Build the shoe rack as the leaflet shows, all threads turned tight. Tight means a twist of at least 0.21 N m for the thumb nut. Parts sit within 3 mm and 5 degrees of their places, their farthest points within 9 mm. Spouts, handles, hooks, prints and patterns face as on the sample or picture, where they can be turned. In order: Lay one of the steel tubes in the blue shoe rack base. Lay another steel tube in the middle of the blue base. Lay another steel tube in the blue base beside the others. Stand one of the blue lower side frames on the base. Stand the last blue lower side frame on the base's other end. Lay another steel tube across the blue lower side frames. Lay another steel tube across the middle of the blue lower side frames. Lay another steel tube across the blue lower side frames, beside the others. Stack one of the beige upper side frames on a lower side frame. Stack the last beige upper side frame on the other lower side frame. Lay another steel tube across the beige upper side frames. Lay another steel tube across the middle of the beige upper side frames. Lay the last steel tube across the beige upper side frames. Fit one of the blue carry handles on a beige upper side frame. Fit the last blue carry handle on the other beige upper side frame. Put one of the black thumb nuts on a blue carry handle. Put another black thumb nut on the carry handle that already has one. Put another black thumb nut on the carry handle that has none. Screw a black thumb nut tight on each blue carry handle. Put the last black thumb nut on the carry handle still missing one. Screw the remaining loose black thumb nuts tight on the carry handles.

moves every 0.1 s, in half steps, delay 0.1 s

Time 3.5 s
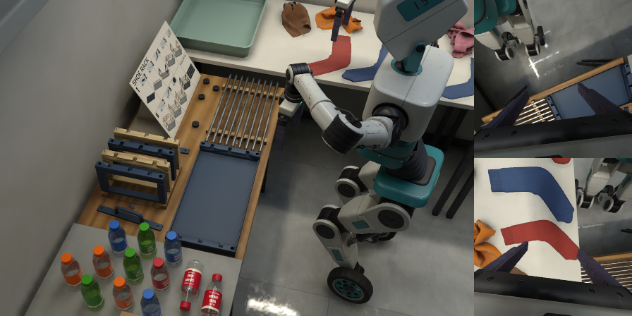C548 R628803697500600500451500413128e703734691 L562805545500600500451500413128e583728473

hold
R500496500 L500496500
R500484500e500484500 L500484500e500484500
R500466500e500466500 L500466500e500466500
R500454500e500456500 L500454500e500456500
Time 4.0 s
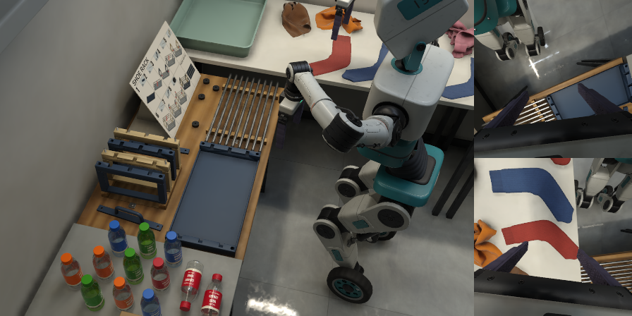C548 R628799697500600500451500413128e703730691 L562801545500600500451500413128e584725473

R500446500e500454497 L500446500e503454500
R500452500e500456497 L500452500e503458500
R500462500e500460500 L500462500e500462500
R500464500e500462500 L500464500e499462501
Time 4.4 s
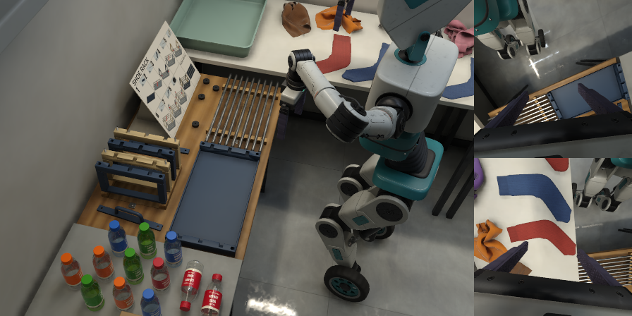C548 R628787697500600500451500413128e703721690 L562789545500600500451500413128e584715473

R500462500e500462500 L500462500e500460500
R500462500e500462500 L500462500e500460500
R500466500e500462503 L500466500e497462500
R500474500e500466503 L500476500e496464501
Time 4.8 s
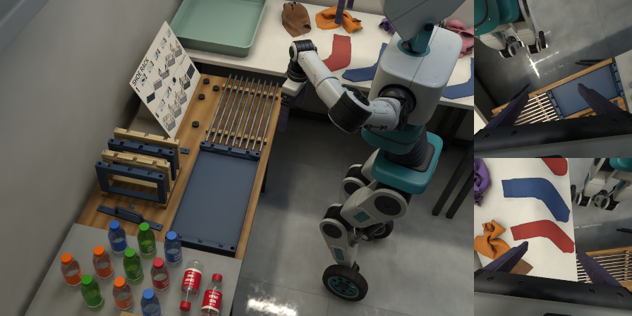C548 R628780697500600500451500413128e703712691 L562782545500600500451500413128e584707473

L500488500
L500498500
hold
hold
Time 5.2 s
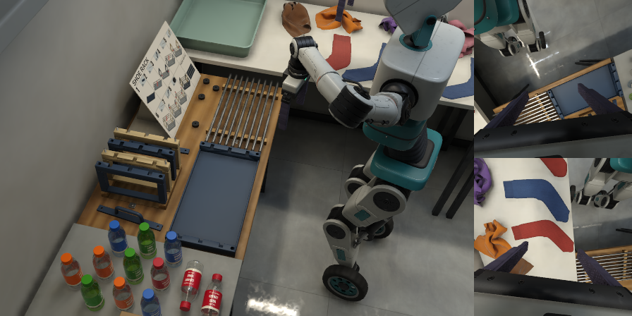C548 R628779697500600500451500413128e703710691 L562781545500600500451500413128e583704473

hold
hold
B500500505
B500500514
B500500524
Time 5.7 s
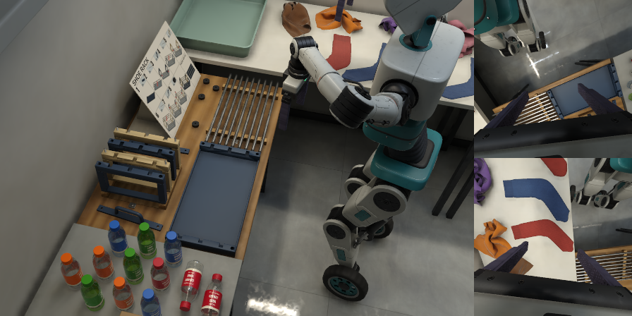C548 R626779697500600500453500412128e701710691 L563781543500600500453500412128e585704472

R499500499 L500500497 B500500533
B500500542
R499500499 B500500551
B500500558
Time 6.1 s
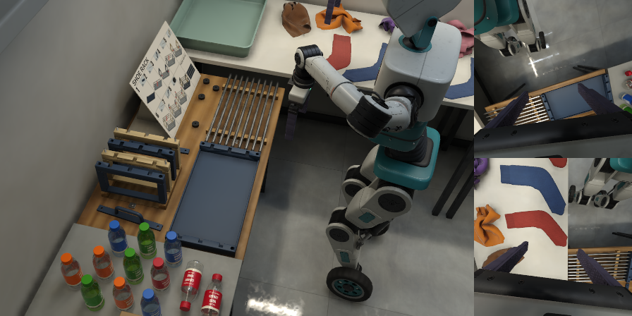C548 R607779688500600500466500406128e684710694 L567781527500600500467500406128e598704462

R499498499 B500500564
B500500570
R499500499 B500500574
L500500497 B500500577
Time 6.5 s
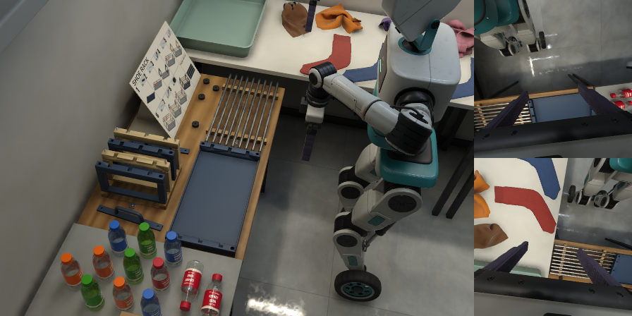C548 R585779674500600500485500401128e657710694 L576781508500600500485500401128e621705449

B500500579
B500500580
B500500579
B500500577
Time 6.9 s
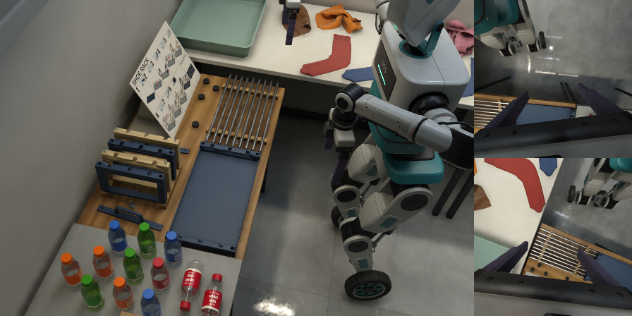C548 R561779650500600500509500400128e626710687 L593781487500600500509500400128e651705440

B500500574
B500500570
B500500564
B500500558
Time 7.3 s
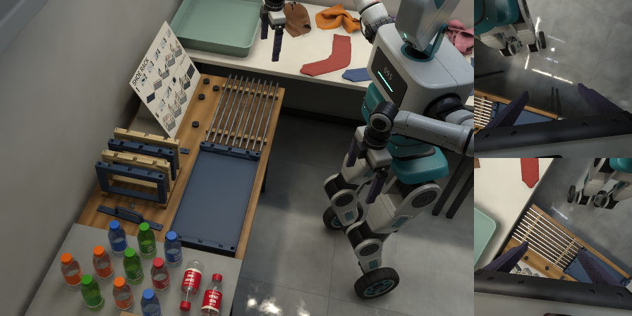C548 R545779625500600500530500405128e601710674 L611781472500600500530500405128e678705439

B500500551
R500500503 L499500501 B500500543
B500500534
B500500524
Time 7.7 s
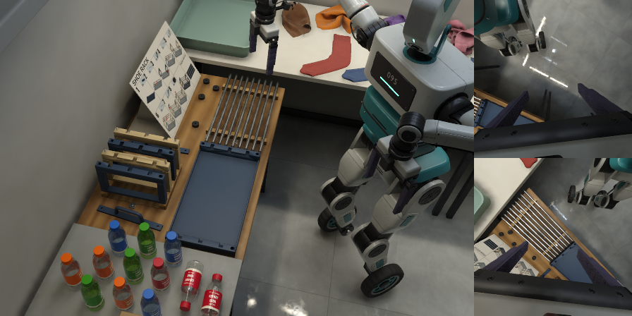C548 R538779606500600500544500410128e587710664 L625781465500600500544500410128e695705441

B500500515
R500500503 L499500501 B501500506
B507500500
B519500499
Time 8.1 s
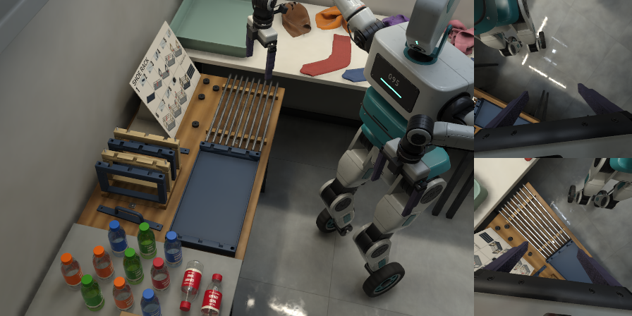C548 R536778604500600500545500411128e583710662 L626781464500600500545500411128e697704441

B532500500
L495502497 B543500500
B552500500
B558500500
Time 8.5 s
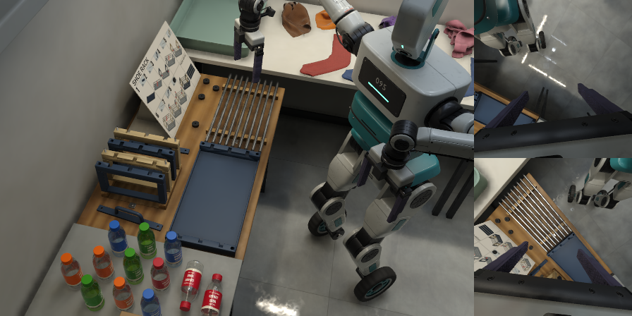C548 R521779596500600500545500411128e568710654 L610781456500600500545500411128e681704433

R499500499 B562500500
B563500499
B561500499
B557500500
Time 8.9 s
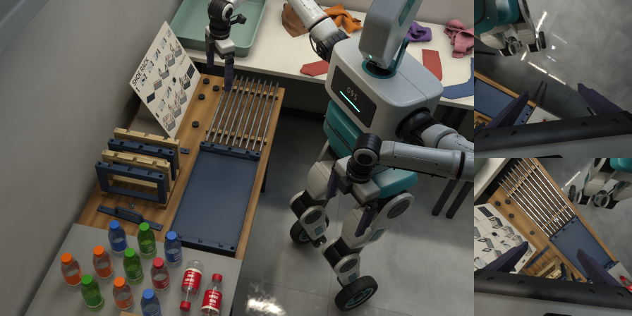C548 R496779584500600500545500411128e544710642 L585781443500600500545500411128e656704421

B550500500
B542500500
B531500500
B519500500
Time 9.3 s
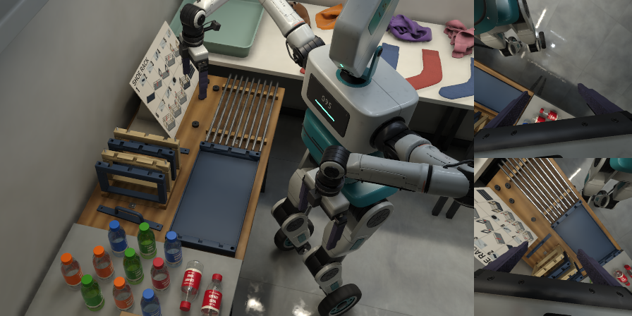C548 R479779575500600500545500411128e527710633 L568781435500600500545500411128e639704412

B507500499
L504498502 B500500493
B498500484
B499500473
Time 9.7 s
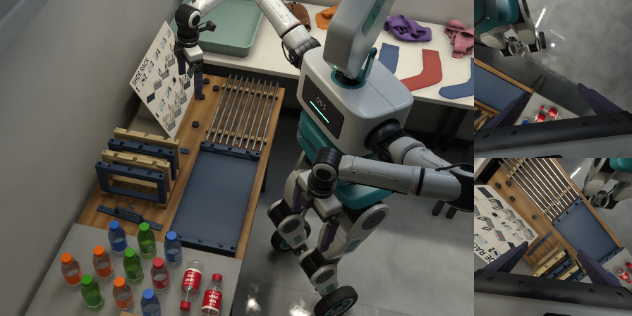C548 R479778577500600500543500410128e527710634 L565781435500600500543500410128e635704411

R499502501 L497500500 B500500462
B501500453
R503500503 L499500501 B501500445
L499500501 B501500437
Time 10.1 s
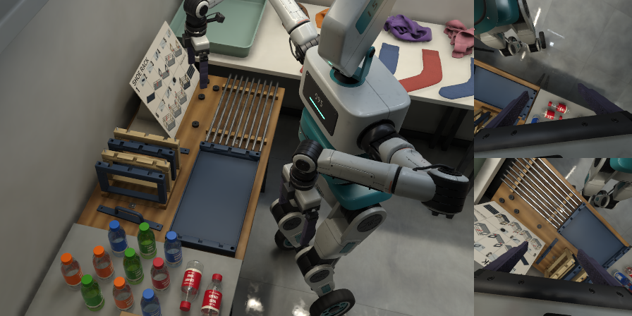C548 R486779595500600500530500405128e542710645 L551781442500600500530500405128e618704409

B500500431
B500500427
B500500424
B500500422
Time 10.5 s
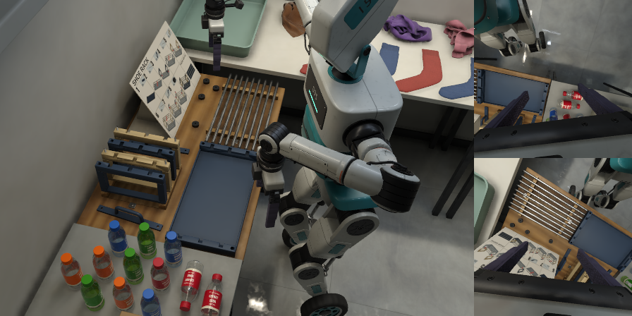C548 R502779622500600500508500400128e568710658 L532781458500600500508500400128e590704411

B500500422
R501500501 B500500423
B500500427
B500500432
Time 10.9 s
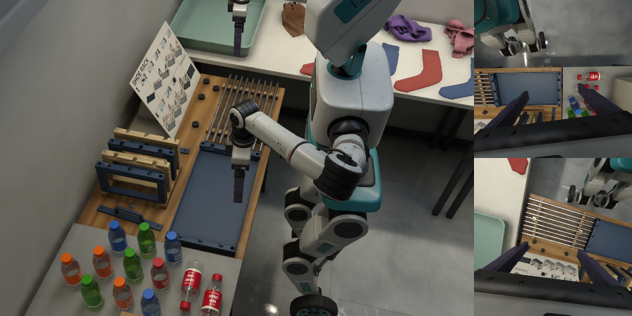C548 R526779645500600500485500401128e598711665 L516781479500600500485500401128e561704419

L500500500 B500500438
B500500445
R499500499 B500500453
B500500462
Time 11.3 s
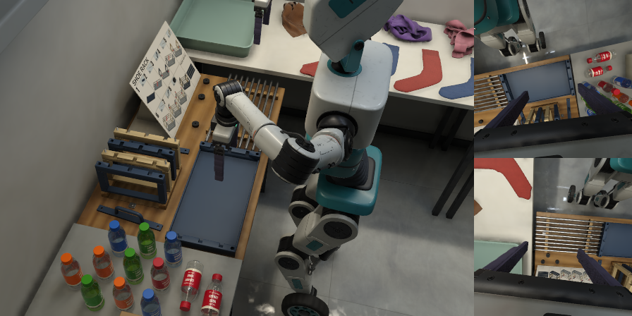C548 R547779658500600500467500406128e620710665 L507781497500600500467500406128e542704429

B500500473
R497500500 L500500497 B500500484
hold
hold
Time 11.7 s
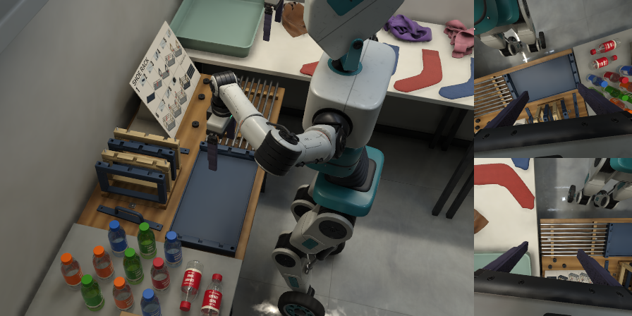C548 R552779661500600500463500407128e627710664 L506781501500600500463500407128e536704433

hold
R500500500
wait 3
R499502501
R493506501503498503500
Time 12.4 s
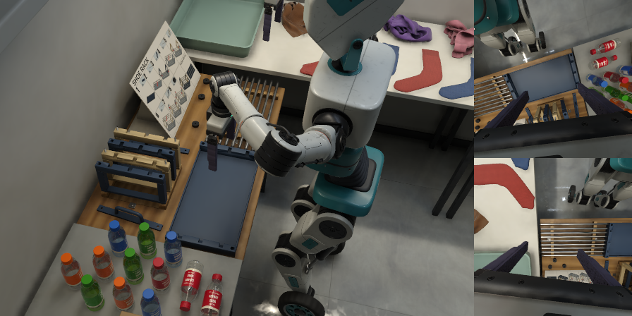C548 R552779661500600500463500407128e627710664 L506781501500600500463500407128e536704433

R486510502504496504500
R478514506507494507500
R471520507508492509500
R464524505511490512500
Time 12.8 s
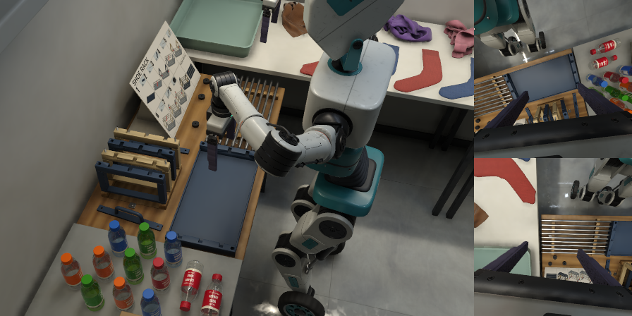C548 R546783662494600505468503405128e625710664 L506781501500600500463500407128e536704433

R456526502512488513500
R451528499512486516500
R444530494513482521500
R440532487512476522500
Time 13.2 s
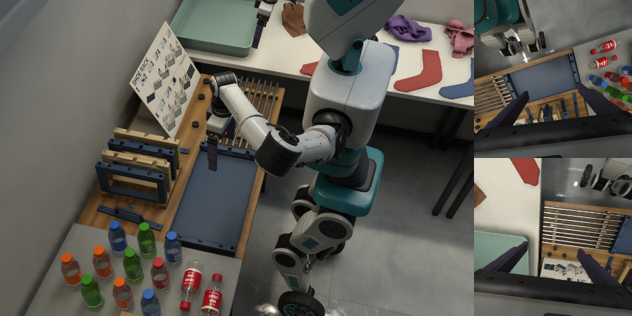C548 R537788662482598513477508403128e622710664 L506781501500600500463500407128e536704433

R436534477513470523500
R433534464511466525500e479502500
R430530452508462527500e479502500
R433522452510456532500e490508504
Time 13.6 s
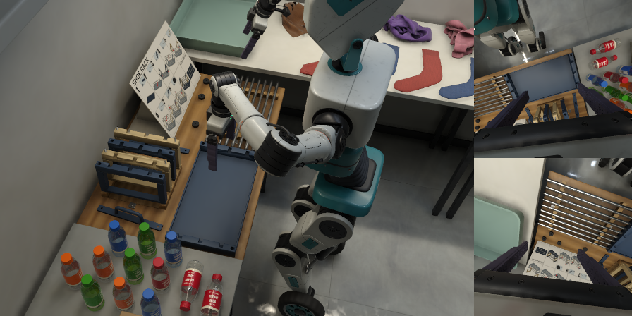C548 R522796654462591513500514401128e617711664 L506781501500600500463500407128e536704433

R437508468516448536500e504514507
R443490490526444538500e519516510
R452480497532440539500e531518510
R462474491535438539500e536522511
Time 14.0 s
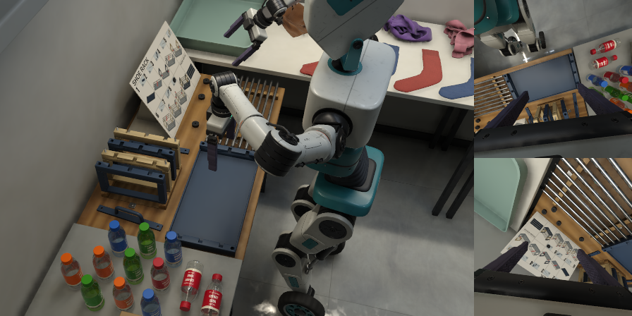C548 R509795650435575506533536413128e619714666 L506781501500600500463500407128e536704433

R470464484539438540500e539524511
R474448486543438542500e543526510
R481432493548442545500e551530509
R489428494553446547500
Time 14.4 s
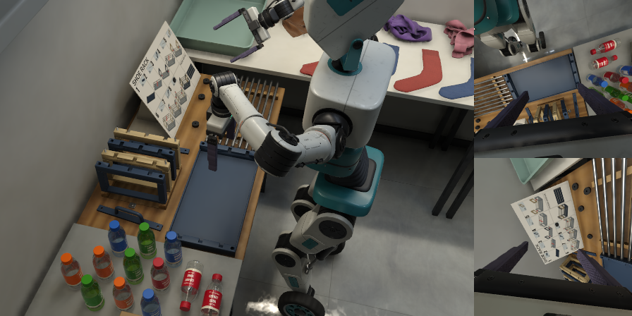C548 R503782647413548490548577458128e629719668 L506781501500600500463500407128e536704433

R502436482556446544500
R514450471557444543500
R526466460557444540500
R537484454560444537500e537552505
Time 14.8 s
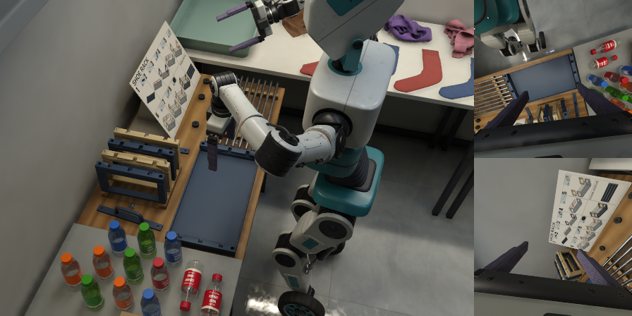C548 R506773641409530471530595506128e638727669 L506781501500600500463500407128e536704433

R545502449560444535500
R554524446561446532500
R557540444559444530500e523556501
R560552447557444527500e517558501
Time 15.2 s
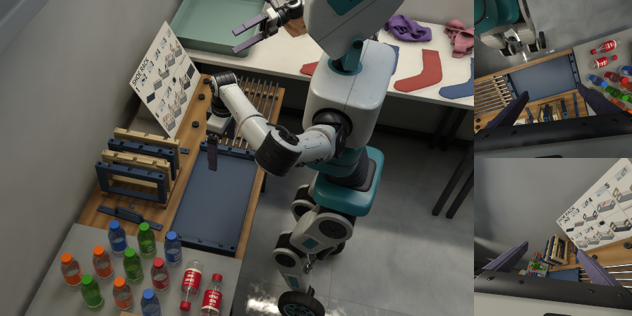C548 R518777629420527447492584554128e644739670 L506781501500600500463500407128e536704433

R562566453555446523500e508552500
R563574460554446521500
R564582467553446517500
R561586475550448514500e496550498
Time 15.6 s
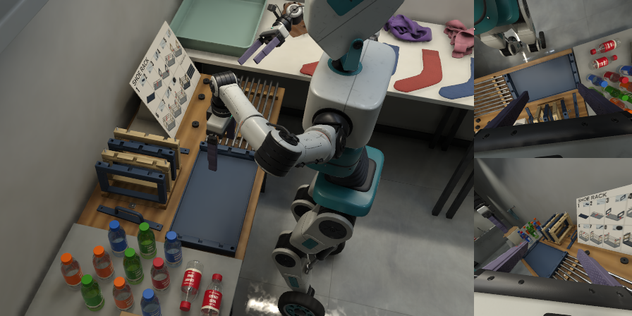C548 R531793620440541431453552572128e646751669 L506781501500600500463500407128e536704433

R558586483547450514500
R553584490543452512500
R550580499541454509500
R544574504539458508500
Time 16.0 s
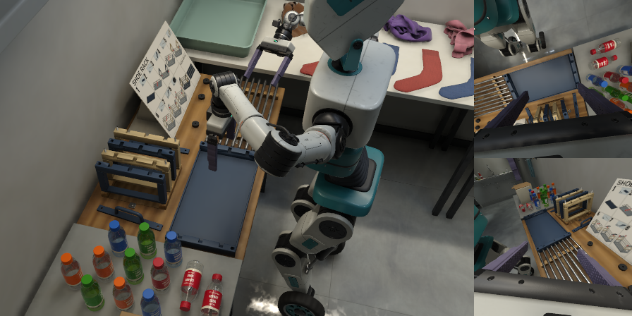C548 R543811618461559430424522562128e644761669 L506781501500600500463500407128e536704433

R539570508537460505500
R535562512532464503500
R529554517528468502500
R524546518525472501500
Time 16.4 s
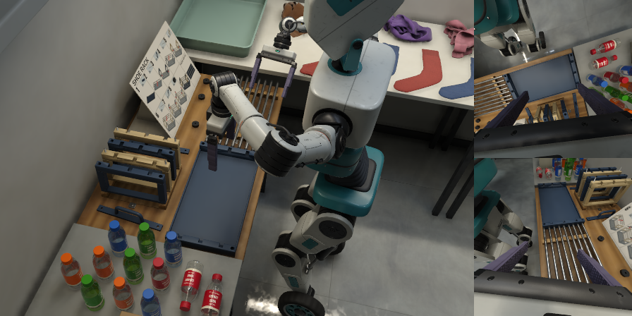C548 R550825620477575438409506542128e641767668 L506781501500600500463500407128e536704433

R519540518523476501500
R515532516518478500500
R512524513516482499500
R509518510513488499500
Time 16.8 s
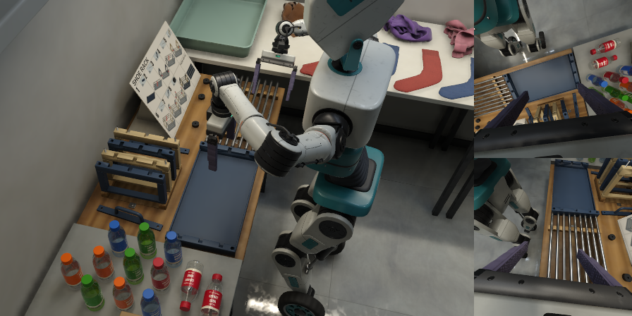C548 R554832624486583446403501526128e638771668 L506781501500600500463500407128e536704433

R507512507508492500500
R503506503
R501502501501498499500
hold
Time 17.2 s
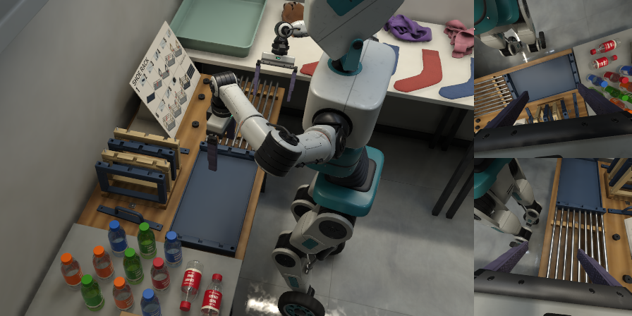C548 R555834625489585449402500522128e637771668 L506781501500600500463500407128e536704433

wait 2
L499500499
L495498497501494501500
L485494492504486502500
L475490487508476503500
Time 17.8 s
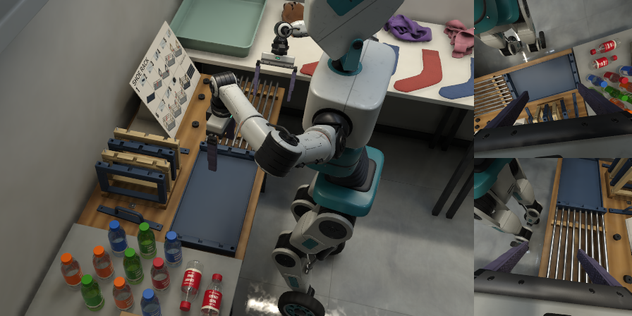C548 R555834625489585449402500522128e637771668 L505780501499600501466501406128e537705432

L464488481510466505500
L456486475512458505500
L451484469515450505500
L447486462520442504500e523538463
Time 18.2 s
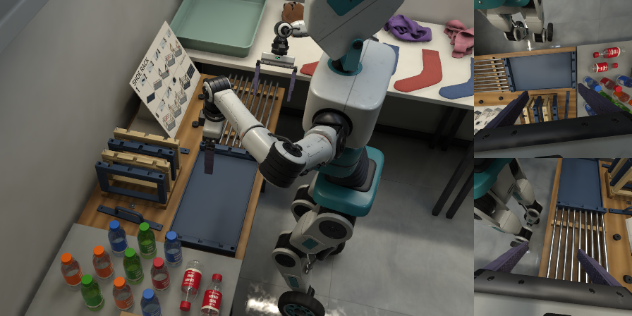C548 R555834625489585449402500522128e637771668 L497778496495599509493508401128e541711425

L443488454523434501500e525544462
L439492450526430499500e521554463
L438502445527426494500e518564466
L439512447530422489500
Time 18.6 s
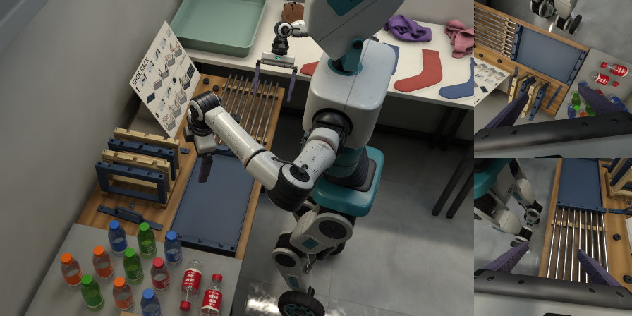C548 R555834625489585449403500522128e637771668 L484775486487597523542526413128e545723417

L440522451532422485500
L441534458532422479500
L443548473535422474500
L445558490534426469500e477594504
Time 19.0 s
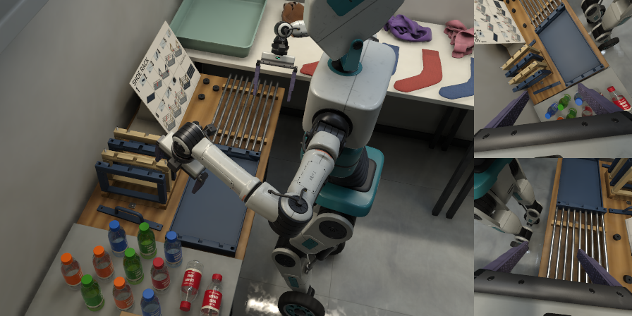C548 R555834625489585449402500522128e637771668 L469783475482590540589532468128e544743413

L447566510532430464500e464586519
L447568531528434459500e454582533
L449568557526440458500e442576546
R499500501 L455566575520444456500e440564556
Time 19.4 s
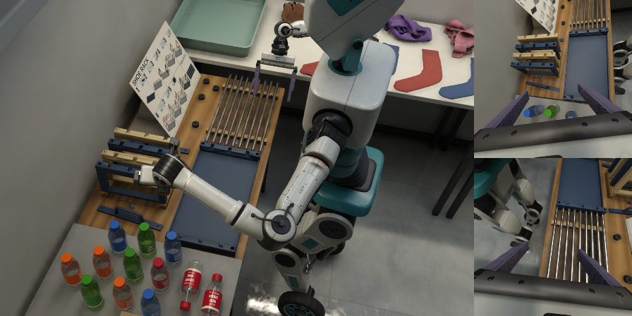C548 R555834625489585449402500522128e637771668 L459796480485585551598508516128e534761420

L458560591514450455500e434550567
L460550605508456458500e429534577
L465540614501460462500e429516582
L472528616493462466500e431504588
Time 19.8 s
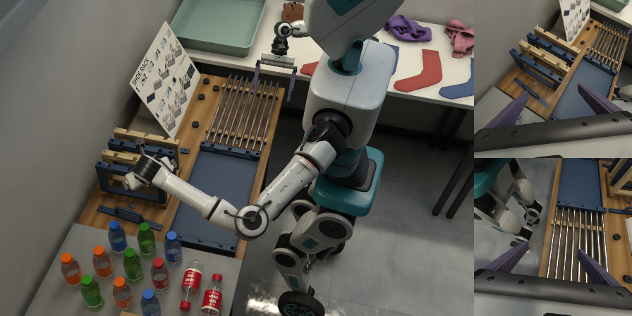C548 R555834625489585449402500522128e637772668 L449809504496584554581470551128e519770437

L475514613487464471500e437490591
L477504606484466476500e442478592
L476494596480466483500e449468593
L478488584477468489500e458460591
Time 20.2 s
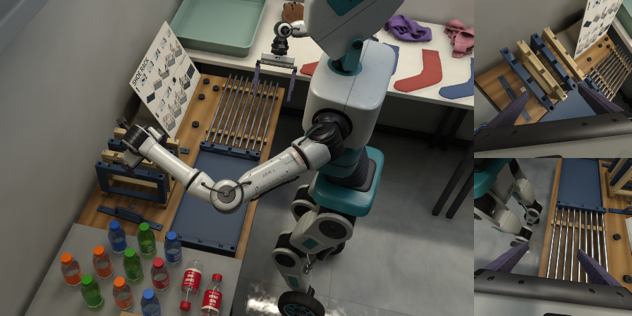C548 R555834625489585449402500522128e637772668 L445811525500589545560464571128e506765458

L479482572476468494500e468452582
L480480558474470501500e476452575
L480478544476474506500e482454570
L481476530477476507500e488454562
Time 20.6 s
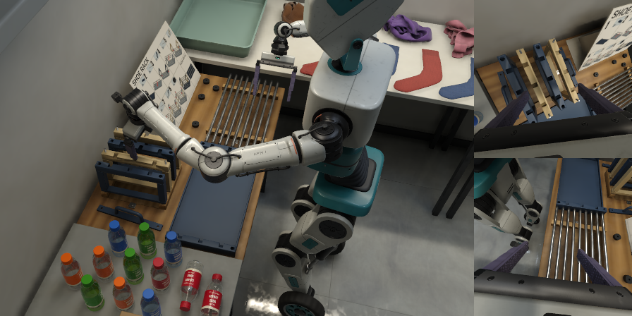C548 R555834625489585449402500522128e637772668 L440807540495596527541477588128e500755476

L480476520480478510500e493456549
L482478513481482512500
L484478509485486510500
L486482505488488508500
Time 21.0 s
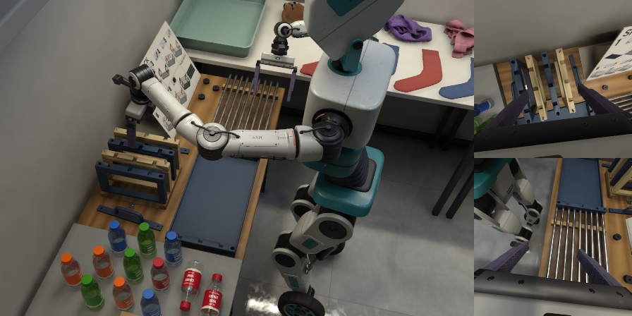C548 R555834625489585449402500522128e637772668 L436802544485598510527494596128e499747486

L490488501493492507500
L496492501496496504500
hold
hold
